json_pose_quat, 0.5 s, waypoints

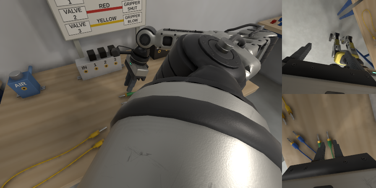R 256 -408 57, 28 25 -93, 67 -74 0, 26. L 199 278 351, 0 0 -100, 0 -100 0, 110. Base. Head -69 49. Camera 68 -73 438, 24 -62 -75, -93 -36 0
{"right": {"position": [0.256, -0.408, 0.057], "rotation": [0.067, -0.915, -0.356, -0.178], "gripper": 0.026}, "left": {"position": [0.199, 0.278, 0.351], "rotation": [0.000, -1.000, 0.000, 0.000], "gripper": 0.110}, "base": [0.000, 0.000, 0.000], "head": [-1.201, 0.848]}

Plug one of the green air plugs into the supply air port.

{"right": {"position": [0.256, -0.408, 0.015], "rotation": [0.069, -0.912, -0.364, -0.178]}, "left": {"position": [0.198, 0.278, 0.351]}, "base": [-0.001, 0.000, 0.000], "head": [-1.191, 0.848]}
